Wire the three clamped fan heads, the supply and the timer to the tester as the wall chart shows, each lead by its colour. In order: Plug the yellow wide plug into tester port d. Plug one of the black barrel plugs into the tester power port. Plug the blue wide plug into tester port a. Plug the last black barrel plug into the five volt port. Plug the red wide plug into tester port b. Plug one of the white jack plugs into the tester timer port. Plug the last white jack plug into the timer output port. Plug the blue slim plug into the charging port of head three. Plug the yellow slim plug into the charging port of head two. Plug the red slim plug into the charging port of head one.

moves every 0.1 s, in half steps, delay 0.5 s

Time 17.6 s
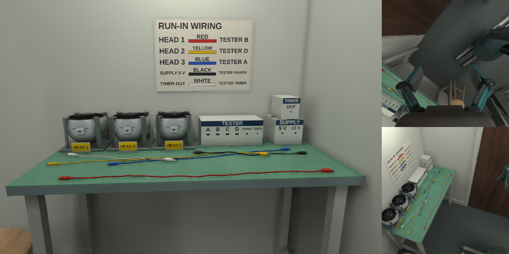C513 R550500280514599502438510422096e523453266

hold
B504500500
B513500500
B527500500
B540500500
B552500500
B560500500
B565500500
B567500500
B566500500
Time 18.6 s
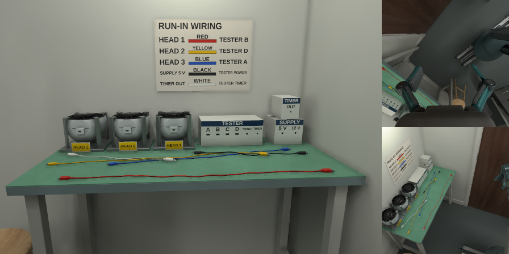C513 R549500287514599502438510422096e523454270

B563500500
B556500500
B546500500
B534500500
B520500500
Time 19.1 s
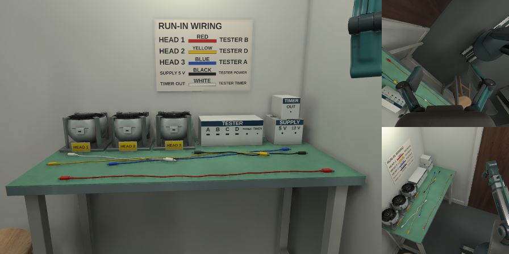C513 R548500319514599502438510422096e521453301

hold
hold
hold
hold
hold
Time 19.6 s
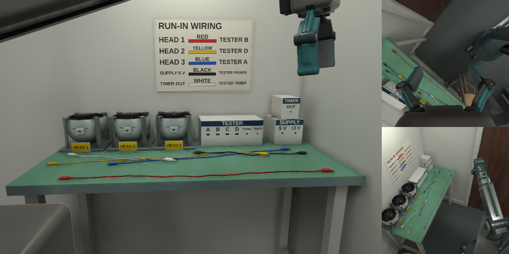C513 R546500343514599501438510422096e520453328

hold
R501506513504506500460
R499514530509514500460
R499522550515524500460
R499528565522532501460
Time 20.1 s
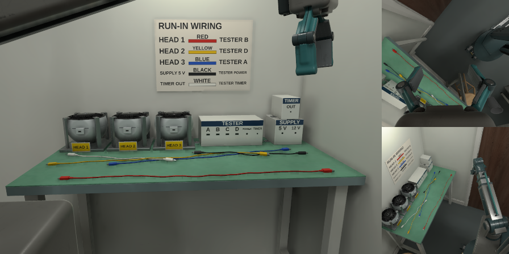C513 R546500344514599502438510422096e520454329

R499534576525536503460
R499536581525540503463
R499536581526540501500
R498536582526540501500
R499536581528540502500
R498536582528540502500
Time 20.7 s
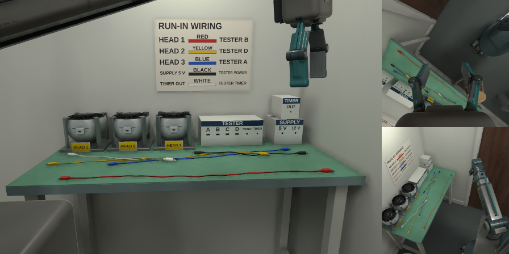C513 R546503350515599507430515430064e519456332

R501536581528540502500
R499536581528540502500
R501536581528540502500
R499536581528540502500
R499536581526540501500
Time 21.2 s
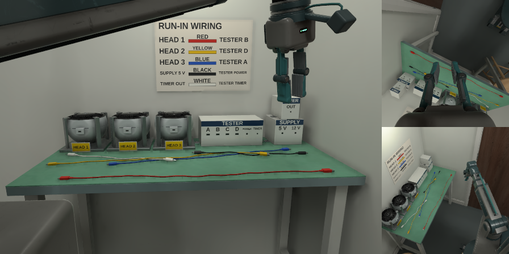C513 R546511367517596520414525456027e518463340

R499536581526540501500
R501536581526540501500
R501536581528540502500
R501536581528540502500
R499536581526540501500
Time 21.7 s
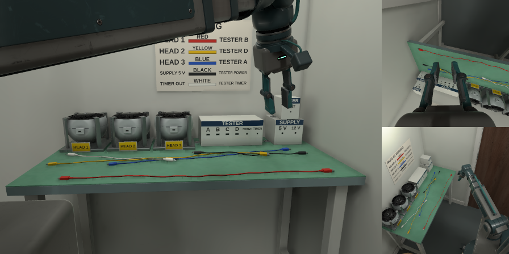C513 R546518384524592532405529488027e515472348

R499536581526540501500
R499536581526540501500
R499536581528540502500
R500536579528540502500
R499536581528540502500
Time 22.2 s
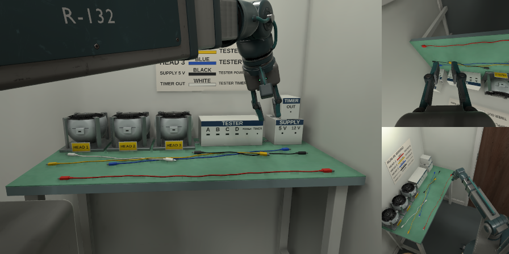C513 R546526401534585541406527521027e511481359

R501536581526540501500
R501536580526540501500
R500534579526540501500
R499532570523538502500
R498528563522532501500
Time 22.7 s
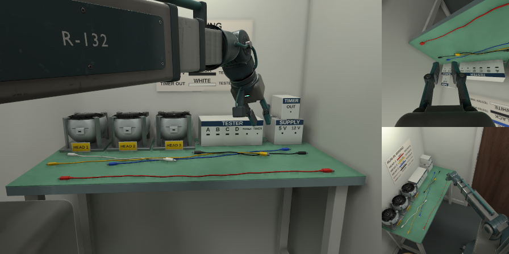C513 R546533418546577544417520552027e506491372

R499522550517526501500
R501516538513518501500
R499510522508512501500
hold
hold
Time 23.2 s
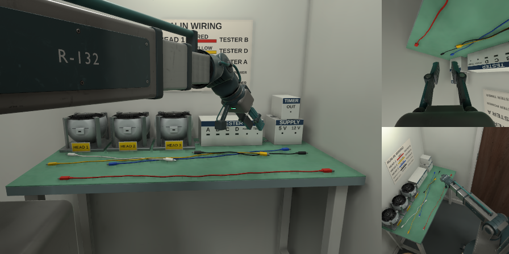C513 R546541434558569543435507576027e502500387

hold
hold
hold
hold
hold
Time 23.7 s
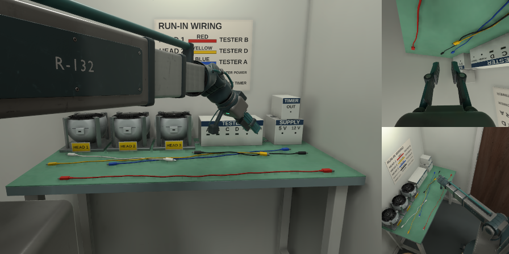C513 R546544441563566541446500584027e500505396

hold
R503500499
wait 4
R506500507500508500500
R513504515500518500500
R524510529500530500500
R534520537500538500500
R541524545500544500500
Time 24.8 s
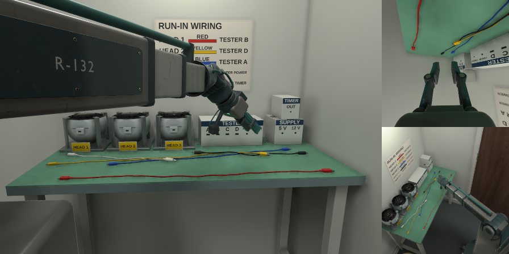C513 R546544441563566541446500584027e500505395

R542528548500548500500
R543528550498550499500
R542530552498550499500
R538532557498550499500
R532534560500548500500
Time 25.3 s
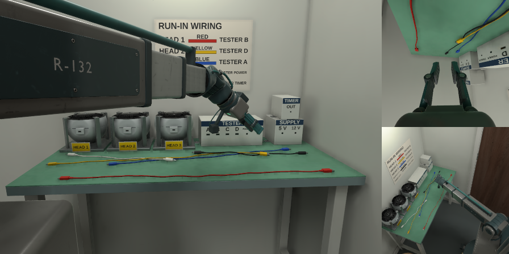C513 R550546446568566530460500592027e501506404

R522534567500544500500
R514534566500538500500
R507528558500530500500
R503522547500520500500
R500512529500512500500
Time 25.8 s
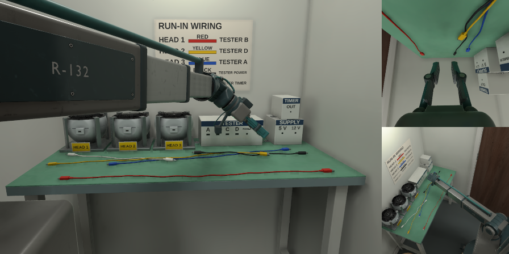C513 R559552456575566504495500600027e506511428

hold
hold
hold
hold
hold
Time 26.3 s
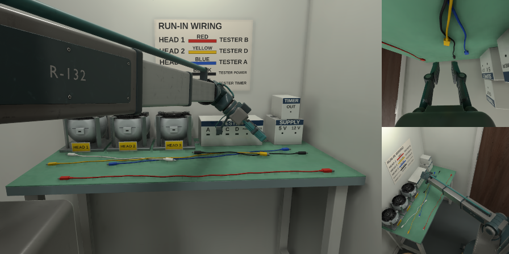C513 R561558468574566487518500598027e511517452

hold
R501506498505500498495
R502512495512502497500
R503518488520504496500
R504524486524504495500
R506532487524504495500
R506540492520502496500
R505544498512502497500
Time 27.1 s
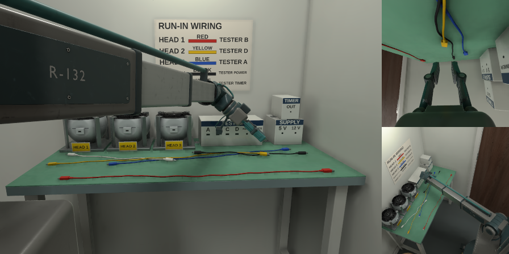C513 R561559469573566486519500598027e511518454

R503546503
R502540505503500499500
R501532507
hold
hold
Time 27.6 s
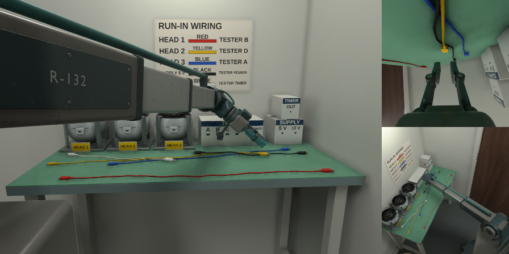C513 R562564467575566494522485596022e510523448

R500502500
R500502500500500500478
hold
hold
hold
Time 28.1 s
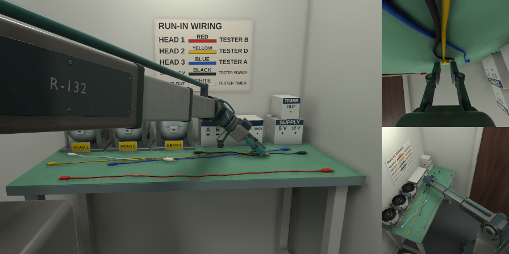C513 R563572468576565495522482596022e510530448

hold
hold
hold
hold
R500476496500498500500
R499456493500494500500
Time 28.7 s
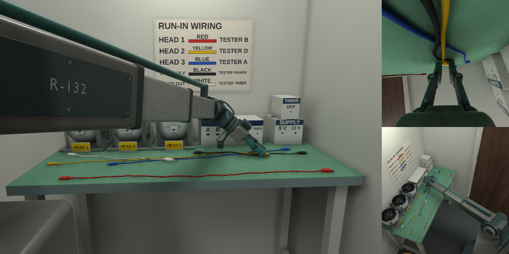C513 R563572468576565495522482596015e510531448

R498448495498480499500
R499456502496468498500
R499468508496458498500
R498474510496452498500
R492480512496450498500
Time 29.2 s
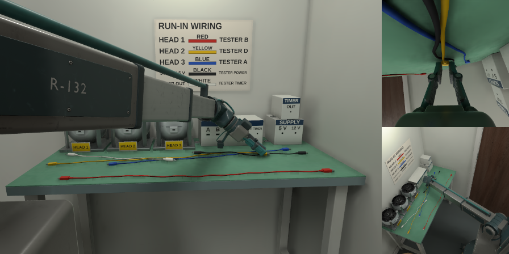C513 R563571468576565496521482596015e510530448

R490486513495450498500
R486492516495450498500
R484496515495452496500
R483500514497452497500
R482502516497450497500
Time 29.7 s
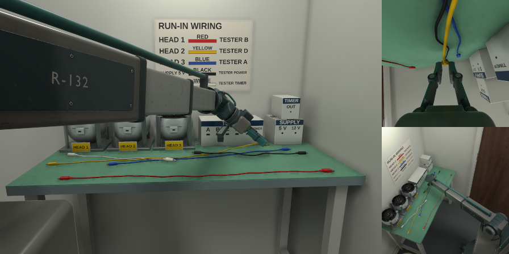C513 R562562468575564513497484599015e510523439

R481504518497450497500
R481504518497450497500
R479504517497452497500
R480502515497452497500
R480502515498450495500
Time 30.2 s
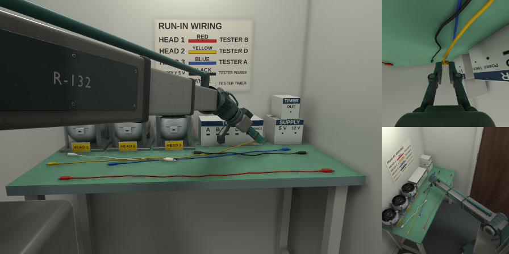C513 R559561471568564536463488592015e510521429

R480502515498450495500
R479504517498450495500
R480504515498450495500
R479502517500450496500
R479502517501450494500
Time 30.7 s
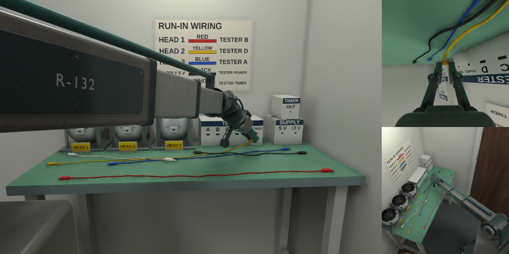C513 R555562475554563556433491574015e514522422

R480502520501450494500
R482502520501450494500
R484502526500450496500
R485500528500452496500
R489500530502456496500
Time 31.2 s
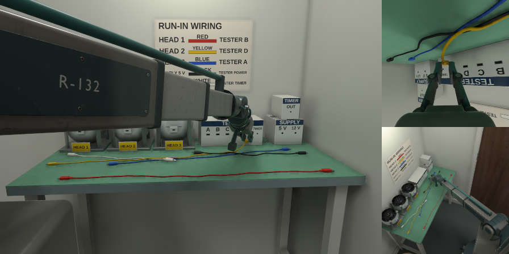C513 R551563478533562571411495546015e520523417

R492500527502462496500
R496500524502470496500
R498500519501478498500
R500500511501486498500
hold
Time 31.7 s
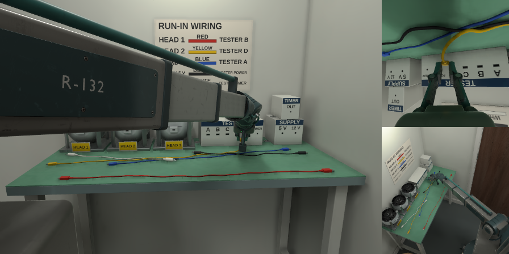C513 R548563483510562578401499513015e528524417

R500500500
hold
hold
hold
hold
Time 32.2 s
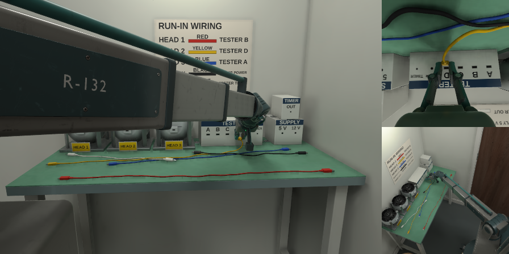C513 R547563487496561579400500495015e535524421

R499494502
R498490504502500501500
R497486507
R498488510
R498492514
R499496517
R498498519
R498500519
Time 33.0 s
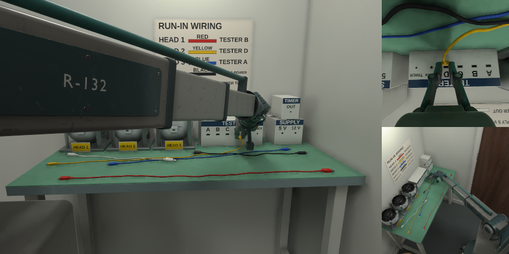C513 R547562488496560580400501495015e536524421

R497500521
R499500522
R498500523
R499500526
hold
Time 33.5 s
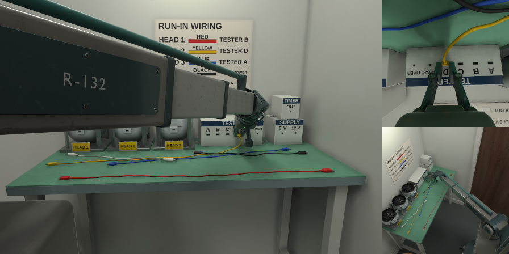C513 R546561491496560580400500495015e536523424

R499500522
hold
hold
R500500511
R500500504
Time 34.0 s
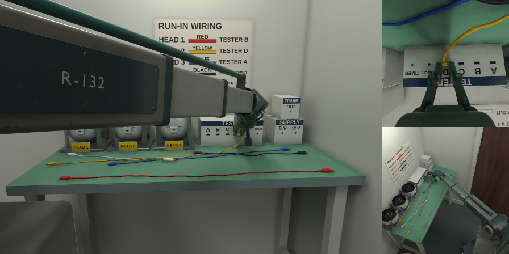C513 R546561493496561579400500494015e536522427

R500500500
R500500496
hold
hold
R499500497500498500500
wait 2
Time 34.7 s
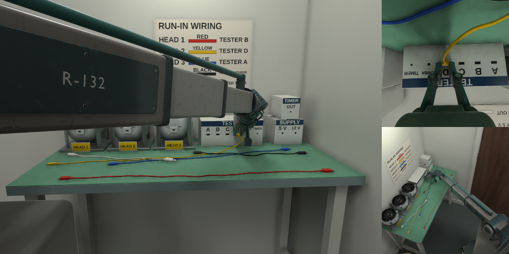C513 R546561493496561580400500495015e536523427

hold
R499500497500500500512
hold
hold
hold
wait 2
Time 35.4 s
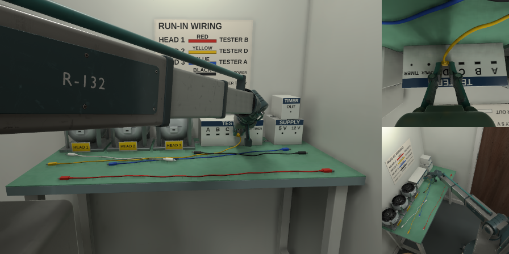C513 R546561493496560580400500494015e536523427

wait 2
R500486480500498500500
R499474462500496500500
R488464449498484499500
R477466448497472501500
R469472453497460501500
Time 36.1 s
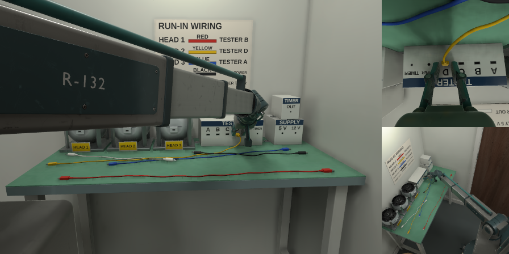C513 R546561493496560580400500494027e536523426

R465478456497454501500
R463482461496452498500
R460486467496452498500
R461490474496452498500
R461496480498452499500
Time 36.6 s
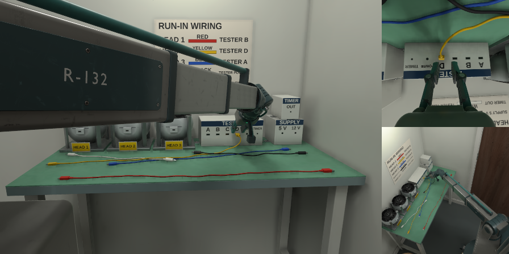C513 R544555485488561579401500485027e537519420

R461500489496452498500
R459506493496452498500
R460508497496452498500
R460510497496452498500
R461510498498452499500
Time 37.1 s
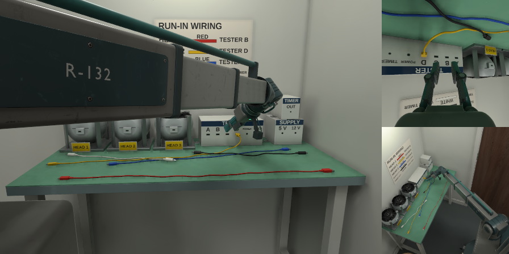C513 R536552478464563569412501453027e542514418

R461510498498452499500
R460510495498452499500
R458512492497452497500
R453514488497452497500
R451514482497452497500
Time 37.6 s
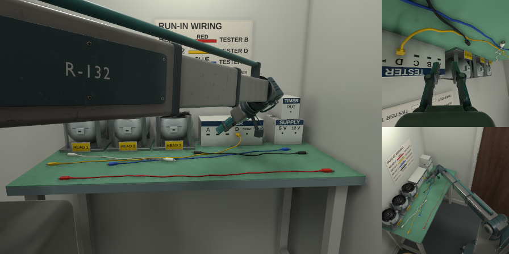C513 R528554476444565552433501426027e546514425

R453514479499458497500
R456514476499464497500
R462512478498472499500
R472510483498480499500
R484506491500488500500
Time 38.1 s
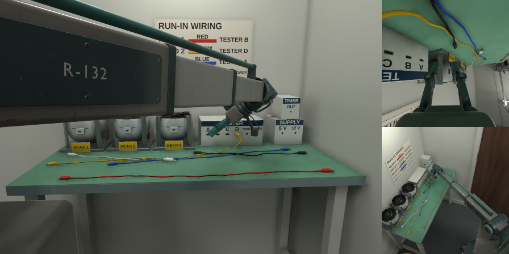C513 R519556475431566529462500408027e545516436

hold
hold
hold
R500500500
hold
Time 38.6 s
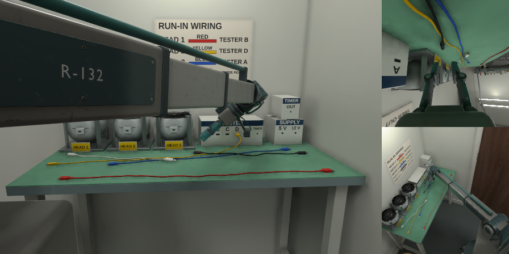C513 R511559471427567512483500401027e540517442

hold
R492512507500502500491
R483526514498506499500
R478542519
R479552517498506499500
R488552512500504500500
R495548506
R499538502
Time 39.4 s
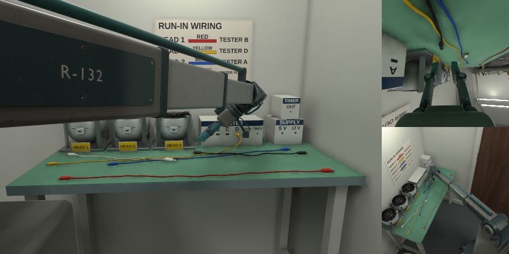C513 R510559471427567512484500401027e539518442

R500530500
hold
hold
hold
R500502500500500500482
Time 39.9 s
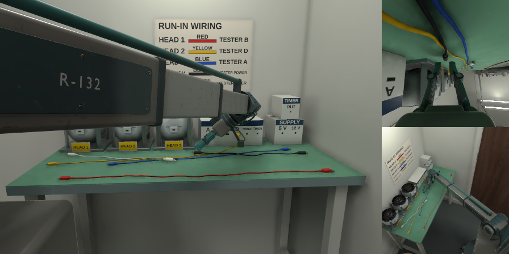C513 R507569474428568514481500402018e536526444

hold
hold
hold
hold
hold
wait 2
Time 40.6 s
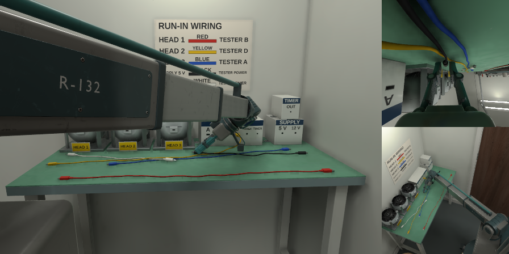C513 R507572474427567514481500402018e536530444

R506478501501502498500
R515456496501508498500
R539440487500520500500
R563442476500534500500
R581450475501544503500
R588454480502550501500
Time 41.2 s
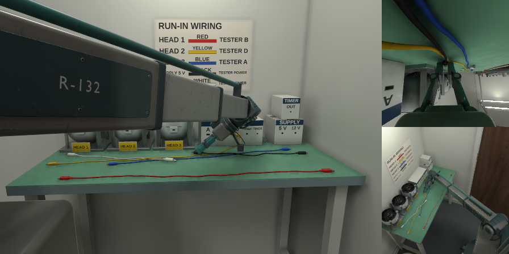C513 R507572473427567514481499402011e536530444

R586460489502550501500
R585464497500552500500
R582468502500550500500
R581468506500552500500
R578470507502550501500
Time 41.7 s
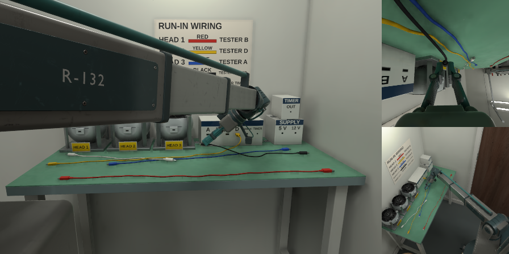C513 R516562471431568525466500406011e542521435

R578470507502552501500
R578472507502552501500
R577472509500552500500
R572482515501552498500
R566496523501550498500
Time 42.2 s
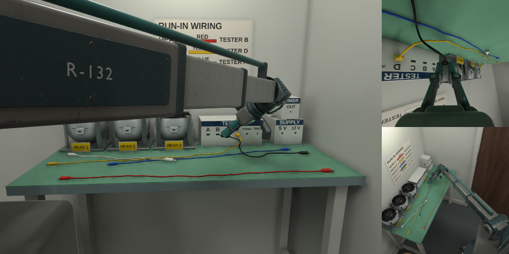C513 R533555470444567548435499424011e550514422

R553520539503550499500
R540542553502550501500
R525558562502546501500
R513566563500540500500
R505560553501530498500
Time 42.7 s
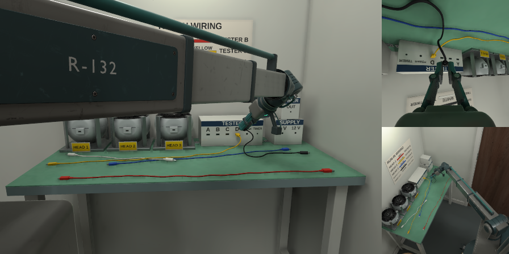C513 R549549471464567565412499453011e554509415

R500546539501520498500
R499528522500512500500
hold
hold
R499500502
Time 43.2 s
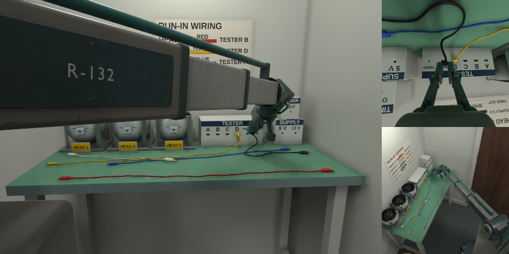C513 R557557482488566574401499485011e549516419

hold
hold
hold
hold
hold
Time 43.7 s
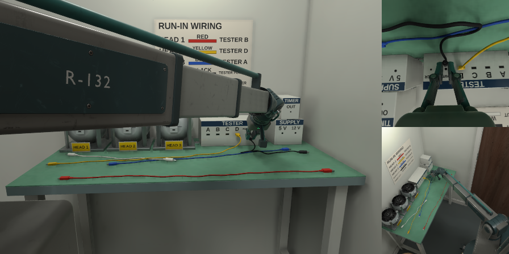C513 R557563487495566575400500494011e546522424

R501494503501500498500
R500490504
R500486509
R500488511
R500492515
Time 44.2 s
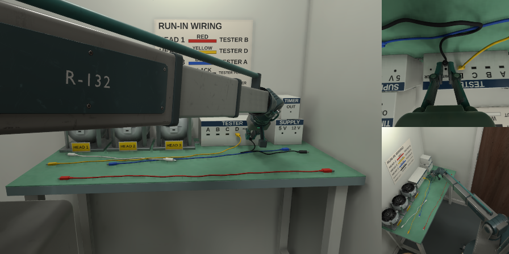C513 R557563487495566575400500494011e546522424

R500498515
R499500517
R499500517
R499500517
R499500517
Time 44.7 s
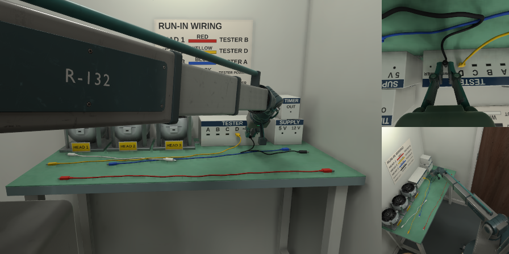C513 R557561488496566575400500494011e546520425

R499500517
R500500520
R499500522
R500500524
R499500522504502500500
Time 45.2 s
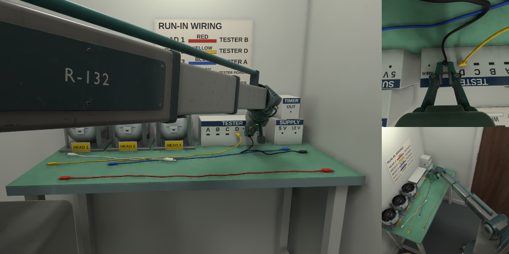C513 R557561492496566575400500494011e546520428

R500502520
hold
hold
R500502509
R500502504
